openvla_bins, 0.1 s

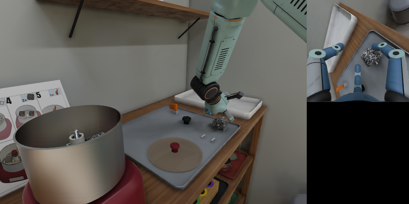R 314 40 763, 55 37 74, -41 90 -15, 76, tips 0 -46 146, 40 23 146, -40 22 147. Base. Camera 385, -2 -95 -33

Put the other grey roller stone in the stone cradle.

128 128 128 129 129 128 136 128 128 128 128 128 128 128 128 128 128 128 128
